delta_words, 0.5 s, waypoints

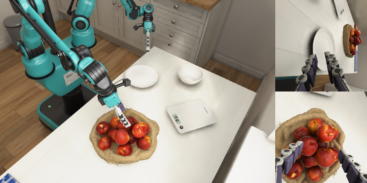R -30 757 543, 39 92 -5, 24 -15 -96, 83. L 91 841 1130, 1 54 -84, 0 -84 -54, 20. Camera 945, 2 74 67, 100 -3 0

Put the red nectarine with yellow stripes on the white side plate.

R right 30 down 3 near 5 tipaway 1 ccw 1 tipleft 2 L left 4 up 1 near 10 tipaway 2 cw 5 tipright 6
